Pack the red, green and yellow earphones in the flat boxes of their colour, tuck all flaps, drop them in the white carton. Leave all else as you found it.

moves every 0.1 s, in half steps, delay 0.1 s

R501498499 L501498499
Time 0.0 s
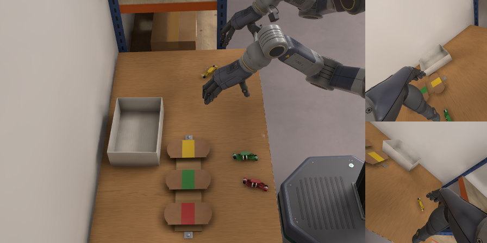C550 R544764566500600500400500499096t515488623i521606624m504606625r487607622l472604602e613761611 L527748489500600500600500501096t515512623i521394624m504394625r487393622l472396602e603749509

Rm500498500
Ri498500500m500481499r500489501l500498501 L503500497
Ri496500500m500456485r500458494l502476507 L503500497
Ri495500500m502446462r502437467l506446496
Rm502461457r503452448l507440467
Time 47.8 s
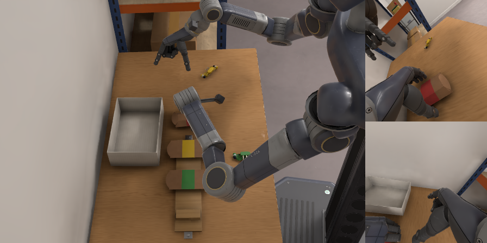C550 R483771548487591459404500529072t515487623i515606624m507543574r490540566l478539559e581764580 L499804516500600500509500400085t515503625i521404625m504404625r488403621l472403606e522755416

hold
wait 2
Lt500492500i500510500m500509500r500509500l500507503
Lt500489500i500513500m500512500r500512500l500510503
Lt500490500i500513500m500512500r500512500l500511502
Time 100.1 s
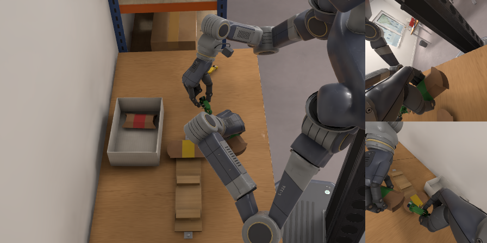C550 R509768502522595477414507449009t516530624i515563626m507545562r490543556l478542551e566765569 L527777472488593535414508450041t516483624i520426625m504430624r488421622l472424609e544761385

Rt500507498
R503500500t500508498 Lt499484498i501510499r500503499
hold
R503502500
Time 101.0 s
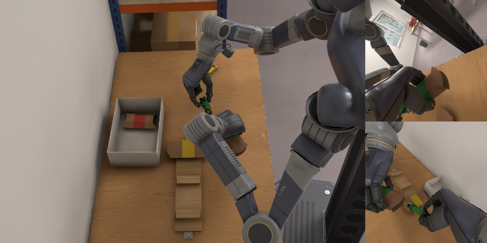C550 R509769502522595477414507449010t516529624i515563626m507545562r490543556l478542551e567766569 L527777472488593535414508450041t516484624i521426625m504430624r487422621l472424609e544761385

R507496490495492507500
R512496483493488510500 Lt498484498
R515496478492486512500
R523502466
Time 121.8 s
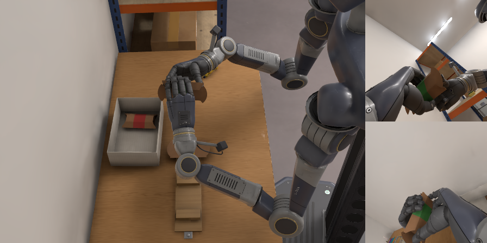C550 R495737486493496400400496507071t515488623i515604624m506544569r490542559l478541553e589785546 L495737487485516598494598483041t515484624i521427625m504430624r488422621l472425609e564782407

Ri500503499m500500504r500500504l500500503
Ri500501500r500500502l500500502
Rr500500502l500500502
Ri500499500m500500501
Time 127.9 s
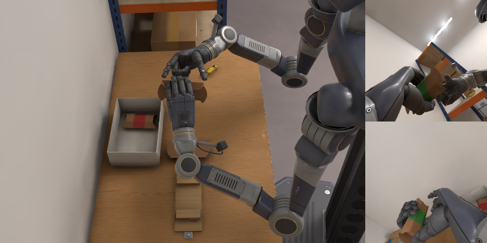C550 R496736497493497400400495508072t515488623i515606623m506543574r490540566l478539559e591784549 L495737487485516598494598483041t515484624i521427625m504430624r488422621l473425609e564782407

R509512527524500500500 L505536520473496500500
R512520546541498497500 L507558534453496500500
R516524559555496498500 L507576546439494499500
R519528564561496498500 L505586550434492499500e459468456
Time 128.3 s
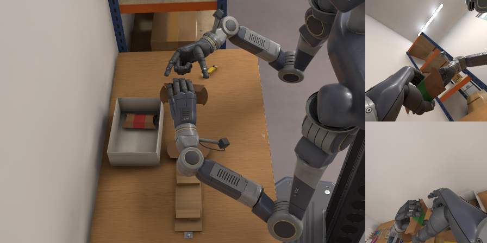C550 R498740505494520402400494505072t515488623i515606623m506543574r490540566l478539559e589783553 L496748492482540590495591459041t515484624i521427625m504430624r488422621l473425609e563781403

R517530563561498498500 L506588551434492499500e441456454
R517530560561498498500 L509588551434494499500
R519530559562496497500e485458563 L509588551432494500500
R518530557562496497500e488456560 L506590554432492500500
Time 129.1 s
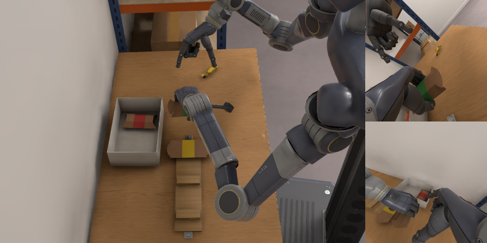C550 R505757534498590457400497496072t515488623i515606623m506543574r490540566l478539559e583768577 L497791512478597514504515401040t515484624i521427625m504430624r488422621l473425609e530759403

R518534552560498497500 L505570509487498501500
R514526539548498499500 L504546499
R509518524533498500500e505484517 L503522497
R505510512517498498500e502488511 L500506497
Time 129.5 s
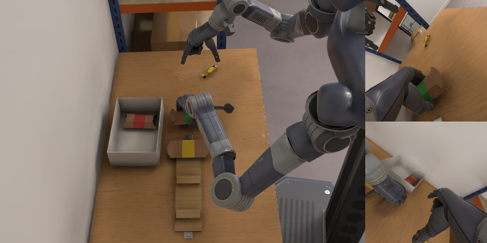C550 R508764545500600494400499494072t515488623i515606623m506543574r490540566l478539559e584763582 L498804514478597503506505400040t515484624i521427625m504430624r488422621l473425609e528760412

R503502503 L501502499
hold
hold
hold
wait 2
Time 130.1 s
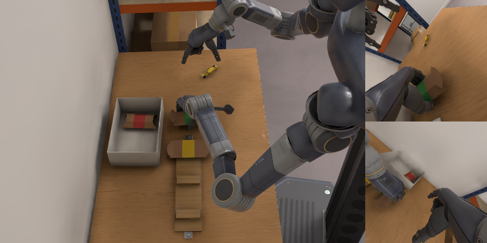C550 R508765547501600499400501494072t515488623i515606623m506543574r490540566l478539559e585761584 L498805514478597503506505400040t515484624i521427625m504430624r488422621l472425609e528761412

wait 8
L501500499500500500500t501485498i501508499m500502499l500502500
Lt500493500i500504500m500501500r500501500l500501500
Lt500501500i499500500m500499500r500499500l501500500
Lt500502500i499499500m500498500r500498500l500499500
R500498497 Lt500502500i500498500m500497500r500497500l500497500
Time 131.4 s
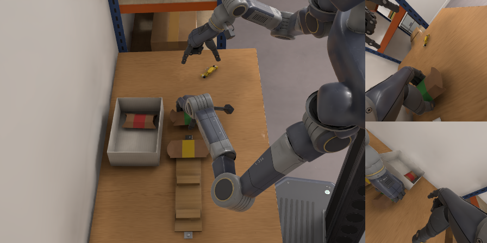C550 R508765547501600499400501494072t515488623i515606623m506543574r490540566l478539559e585761584 L498805515478597503506504400043t515485624i521426625m504430624r488421621l472424609e528760412

Lt500503500i500497500m500496500r500496500l500497500
Lt500510500i500489500m500487500r500490500l499488500
Lt501520500i501478500m500479501r500485500l500482497
Lt501523499i501482500m500481501r500487500l500485496
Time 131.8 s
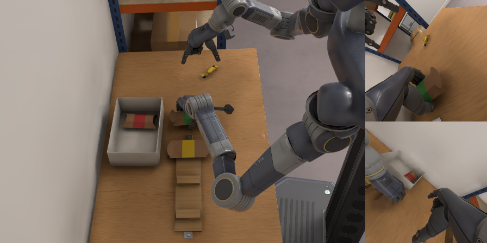C550 R508765547501600499400501494072t515488623i515606623m506543574r490540566l478539559e584761584 L498805514478597503506504400053t514489624i520420625m504423624r488415621l472417610e528760412

Lt501518498i500492500r500494500l501493497
Lt500503499m500496500
hold
R503498497501500501500 Lt500501499
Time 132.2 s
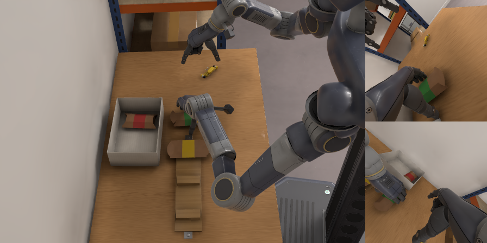C550 R508765547501600499400501494072t515488623i515606623m506543574r490540566l478539559e585761584 L498805515478597503506504400088t515507624i521404626m504404625r488403622l472403606e528761412

hold
Lt500501500
L501498499
Lt500501500
L501496499
L501494499t500500499
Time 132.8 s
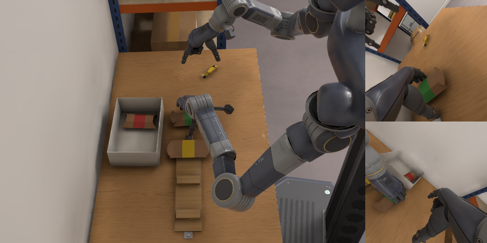C550 R508765547500600500400500494072t515488623i515606623m506543574r490540566l478539559e585761584 L498805514478597503506504400087t515506624i521404626m504404625r488403622l472403606e528760412

L501474499t500500499
R501500499 L501448499t500498500
R494516476 L503434483500498497500t500497501
R485540446 L510438461499494493500
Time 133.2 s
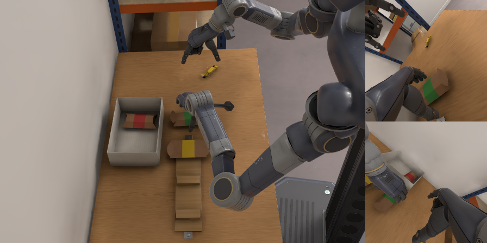C550 R508765547500600500400500494072t515488623i515606623m506543574r490540566l478539559e585761584 L497799514478597503506505400086t515505623i521404626m504404625r488403622l472403606e526759412

R479554427 L515452431499486487500e509492448
R476558421 L519468406501482483500e527502429
R478558423 L521476390501480480500e544510421
R479556424501502501500 L523480386499478479500e554510423
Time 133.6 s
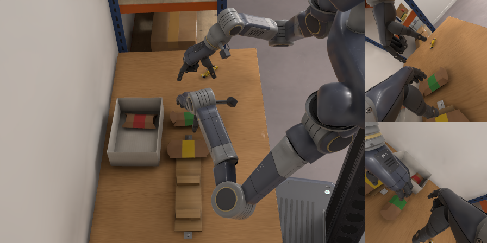C550 R504776533500600500400500494072t515488623i515606623m506543574r490540566l478539559e580766578 L500789501485599501515504401084t515503624i521404626m504404625r488403622l472403606e529757401

R479556424 L522484403498482480500
R477556426 L517488430498488486500
R485540448e480506478 L511494462498494491500
R495516480 L505498487
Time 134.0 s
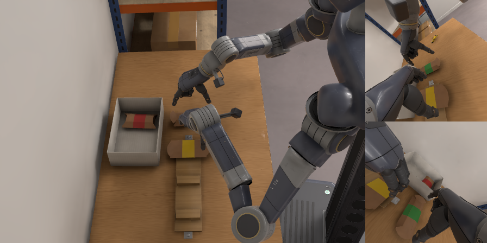C550 R498788517500600500400500494072t515488623i515606623m506543574r490540566l478539559e575770569 L505785480498600500528501404084t515503624i521404626m504404625r488403622l472403606e540759388

hold
hold
hold
hold
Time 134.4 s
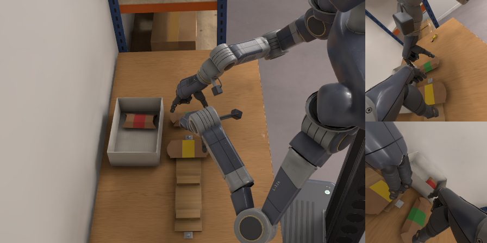C550 R498790514500600500400500494072t515488623i515606623m506543574r490540566l478539559e573770569 L506785479500600500529500404084t515503624i521404626m504404625r488403622l472403606e540759387

hold
hold
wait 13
R503502503
R502518509
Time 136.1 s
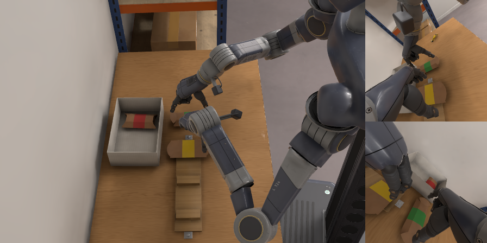C550 R498790514500600500400500494072t515488623i515606623m506543574r490540566l478539559e574770569 L506785479500600500529500404084t515503624i521404626m504404625r488403622l472403606e540759387

R502532511
R502536509
R503532506
R501528501
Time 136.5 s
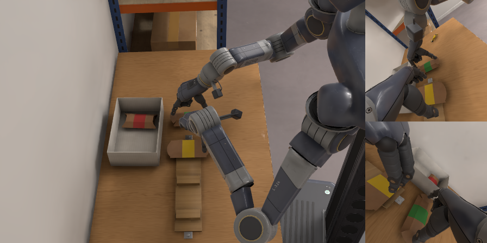C550 R498797516500600500400500494072t515488623i515606623m506543574r490540566l478539559e578772568 L506785479500600500529500404084t515503624i521404626m504404625r488403622l472403606e540759387

R501524499500498500500
R503524500
R501524501
hold
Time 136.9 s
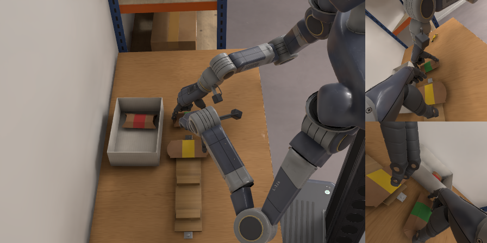C550 R498803516500600500400500494072t515488623i515606623m506543574r490540566l478539559e581774567 L506785479500600500529500404084t515503624i521404626m504404625r488403622l472403606e540759387

R501504499
hold
hold
hold
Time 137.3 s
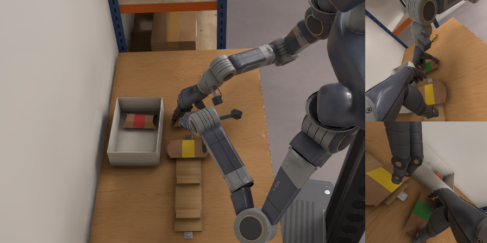C550 R498804516500600500400500494072t515488623i515606623m506543574r490540566l478539559e582775566 L506785479500600500529500404084t515503624i521404626m504404625r488403622l472403606e540759387

hold
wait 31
Rt500506502i500494502
Rt500510501i500488502
hold
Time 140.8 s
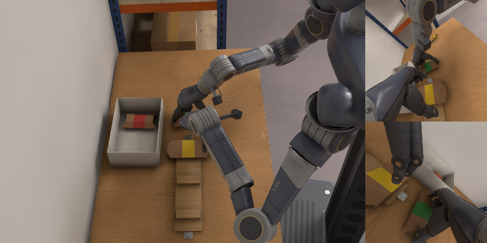C550 R498804516500600500400500494070t515489623i515604624m506543574r490540566l478539559e582775566 L506785479500600500529500404084t515503624i521404626m504404625r488403622l472403606e540759387

Rt500512503i500487503m500500499
Rt501527504i501474503m500500497r500500497l501500498
Rt502542501i502459500
Rt502544501m500500497r500500497l501500497
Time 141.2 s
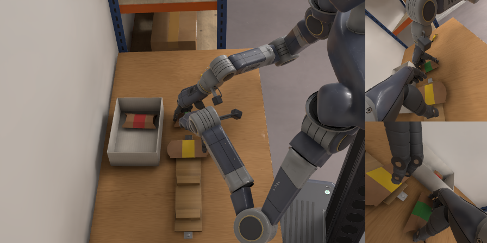C550 R498804516500600500400500494064t515492624i515599625m506544573r490540565l479539559e582775566 L506785479500600500529500404084t515503624i521404626m504404625r488403622l472403606e540759387

Ri502459500m500500497r500500497
Rt501541500m500500497l500500498
Ri501458499m500500497r500500497l500500498
hold
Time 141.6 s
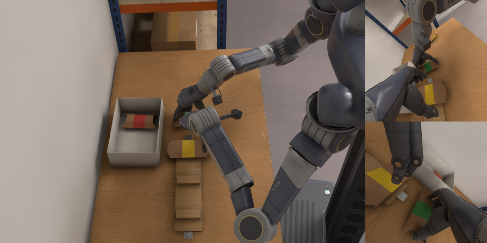C550 R498804516500600500400500494062t515494625i516599625m506544569r490540561l479540555e582775566 L506785479500600500529500404084t515503624i521404626m504404625r488403622l472403606e540759387

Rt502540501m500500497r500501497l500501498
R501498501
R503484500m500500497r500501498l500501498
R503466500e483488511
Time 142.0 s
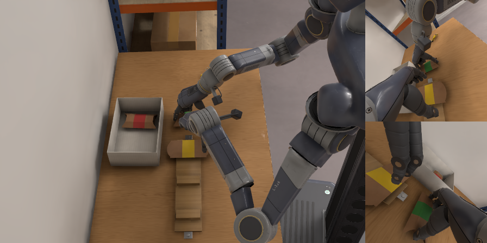C550 R498804516500600500400500494062t515494625i514599625m506544566r490541558l479540553e582775566 L506785479500600500529500404084t515503624i521404626m504404625r488403622l472403606e540759387

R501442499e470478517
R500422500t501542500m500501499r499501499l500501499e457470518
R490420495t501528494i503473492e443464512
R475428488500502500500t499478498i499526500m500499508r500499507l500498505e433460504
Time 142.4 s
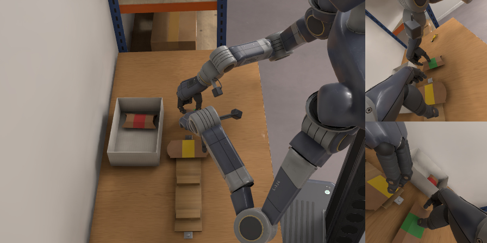C550 R498792516500600500400500494009t516529626i516561625m506544563r490542557l478541552e576771569 L506785479500600500529500404084t515503624i521404626m504404625r488403622l472403606e540759387

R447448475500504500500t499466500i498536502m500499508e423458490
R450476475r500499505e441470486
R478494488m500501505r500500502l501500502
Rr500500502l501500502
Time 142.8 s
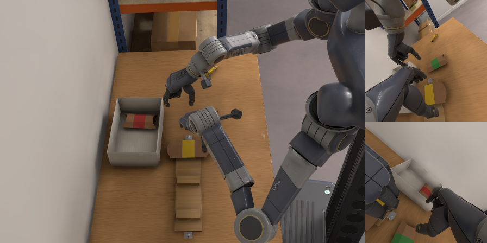C550 R489782512500600500400500495046t515505625i515589625m506543571r490540563l478539556e562763568 L506785479500600499529499404084t515503624i521404626m504404625r488403622l472403606e540759387

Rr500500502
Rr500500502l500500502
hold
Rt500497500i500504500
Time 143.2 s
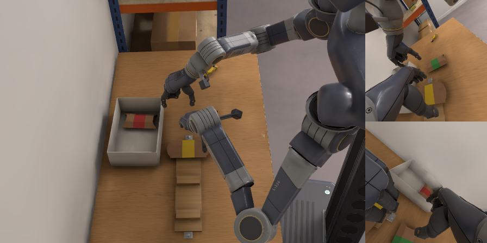C550 R488781512500600500400500495051t515501624i515592625m506544574r490540565l479539559e561763568 L506785479500600500529500404084t515503624i521404626m504404625r488403622l472403606e540759387

R507502502t500489499i500511499
R515504502t500487499i500513499
R525508504500498500500
R531512504
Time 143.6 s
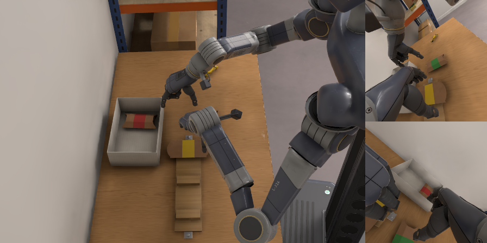C550 R490782512500600500400500495067t515491624i515602624m506544574r490540566l478539559e563763568 L506785479500600500529500404084t515503624i521404626m504404625r488403622l472403606e540759387

R532514506500496500500
R532514506
R532514506500498500500
R532512506500498500500
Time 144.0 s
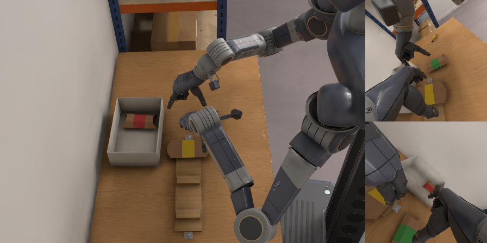C550 R496785513500600500400500493072t515488623i515606624m506544574r490540566l478539559e569767569 L506785479500600500529500404084t515503624i521404626m504404625r488403622l472403606e540759387

R532512506500498500500
R532514506500498500500e532512506
R532514506500496500500
R531512507
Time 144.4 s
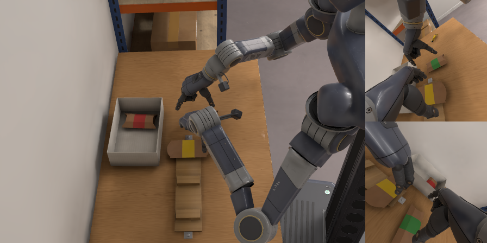C550 R503788515500600500400500492072t515488623i515606624m506544574r490540566l478539559e577771569 L506785479500600500529500404084t515503624i521404626m504404625r488403622l472403606e540759387

R524510505
R518506502
hold
R506500500
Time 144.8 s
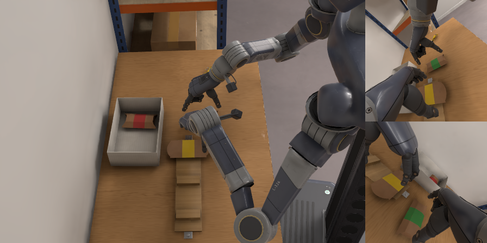C550 R508790516500600500400500490072t515488623i515606624m506544574r490540566l478539559e584774569 L506785479500600500529500404084t515503624i521404626m504404625r488403622l472403606e540759387

R503500500
hold
hold
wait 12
R503518500500498500500
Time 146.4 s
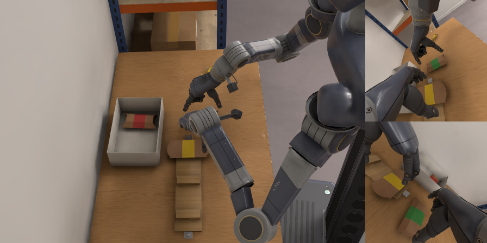C550 R508791516500600500400500490072t515488623i515606624m506544574r490540566l478539559e584774569 L506785479500600500529500404084t515503624i521404626m504404625r488403622l472403606e540759387

R503536500
R503538500
R501530499
R500526500
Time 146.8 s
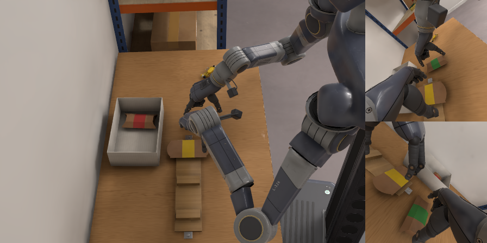C550 R509797516500600500401500490072t515488623i515606624m506544574r490540566l478539559e588776568 L506785479500600500529500404084t515503624i521404626m504404625r488403622l472403606e540759387

R501524501
R503524500
R501522499
R501512499
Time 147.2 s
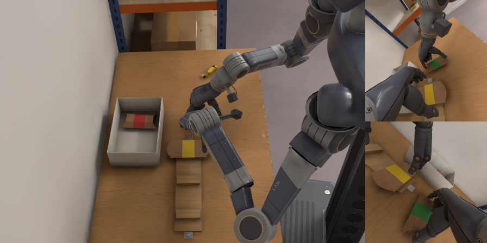C550 R508803516500600500401500489072t515488623i515606624m506544574r490540566l478539559e592777566 L506785479500600500529500404084t515503624i521404626m504404625r488403622l472403606e540759387

R503504500
hold
hold
hold
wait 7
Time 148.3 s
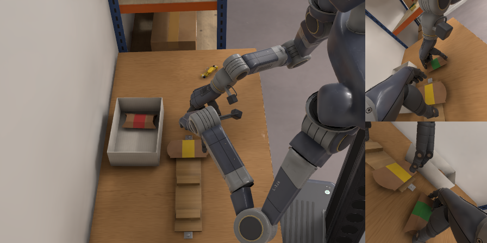C550 R508804516500600500401500489072t515488623i515606624m506544574r490540566l478539559e593778566 L506785479500600500529500404084t515503624i521404626m504404625r488403622l472403606e540759387

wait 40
Rt500510502i500489502
hold
Rt500507501i500493501
Rt500516503i500485503m500500498r500500499l500500499
Rt501531503i501470503m500500497r500500497l501500497
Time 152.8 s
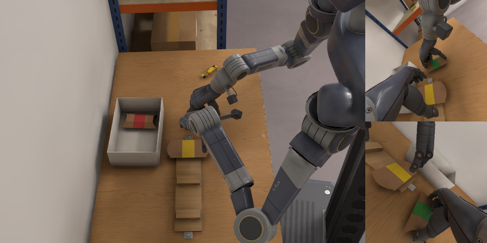C550 R508804516500600500401500489065t515492624i515600624m506544574r490540566l478539559e593778566 L506785479500600500529500404084t515503624i521404626m504404625r488403622l472403606e540759387

Rt501543500i502457499m500500497
Rm500500497r500500497l501501497
Rm500500497r500500497
Ri503459499m500500497r500500497l500500498
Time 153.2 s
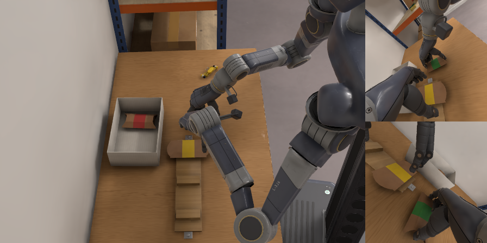C550 R508804516500600500401500489062t515494624i515598625m506544571r490540563l479539556e593778566 L506785479500600500529500404084t515503624i521404626m504404625r488403622l472403606e540759387

Rm500500497r500500497l500500498
hold
Rm500500497r500501497l500501498
hold
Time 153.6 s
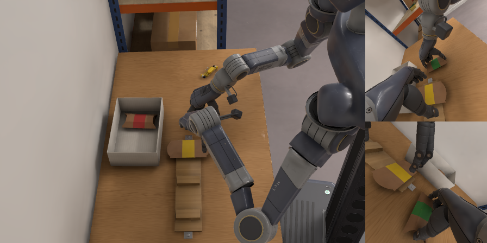C550 R508804516500600500401500490062t515494624i516598625m506544567r490540559l479540554e593778566 L506785479500600500529500404084t515503624i521404626m504404625r488403622l472403606e540759387

Rt502542500m500500497l500501498
Rr499501499
R500492500
R500478500e483490511
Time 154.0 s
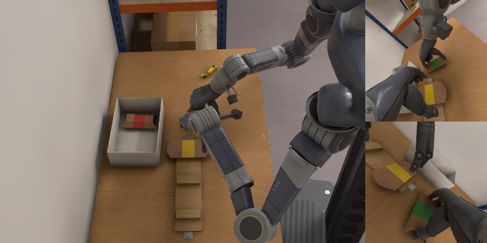C550 R508804516500600500401500490062t515494624i516598625m506544564r490541557l478541551e593778566 L506785479500600500529500404084t515503624i521404626m504404625r488403622l472403606e540759387

R503456500m500501499r500501499l500501500
R503436500
R499424499
R489424497
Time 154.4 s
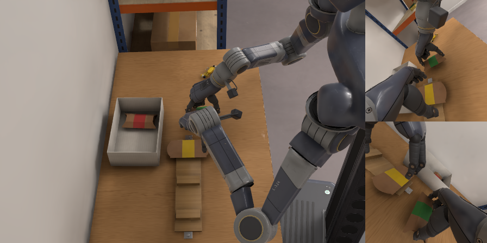C550 R508795516500600500401500490062t515494624i516598625m506545563r490542556l478542551e587775568 L506785479500600500529500404084t515503624i521404626m504404625r488403622l472403606e540759387

R469438487500502500500
R444458478500504500500e411458501
R419476471500506500500e407454488
R398488463501508501500t503542500e408454474
